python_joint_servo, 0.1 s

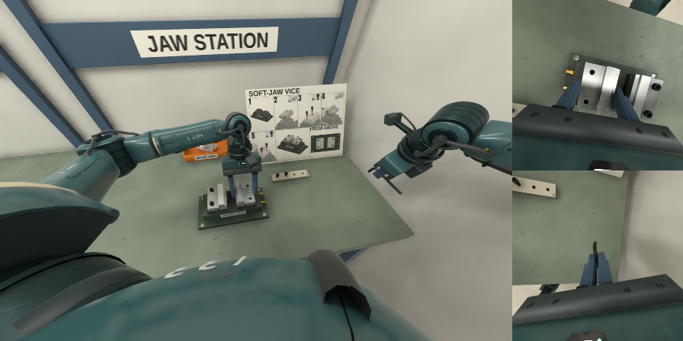R joints 89 46 -88 105 -109 78 11, 530 -185 175, 37 3 -93, 71 -65 26, 5. L joints 63 45 -70 100 -89 97 -96, 400 178 85, -30 -17 -94, -51 86 1, 58. Torso joints 392. Base. Head 20 46. Camera 105 28 521, 65 24 -72, 35 -94 0
right.servo_j([1.548, 0.802, -1.540, 1.830, -1.897, 1.365, 0.189])
right.gripper.move(0.005)
left.servo_j([1.096, 0.785, -1.214, 1.750, -1.546, 1.689, -1.672])
left.gripper.move(0.058)
torso.move(0.392)
base.move(0.000, 0.000, 0.000)
head.move(0.353, 0.803)

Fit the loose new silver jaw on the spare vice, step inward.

right.gripper.move(0.000)
left.servo_j([1.095, 0.787, -1.212, 1.752, -1.547, 1.686, -1.674])
left.gripper.move(0.048)
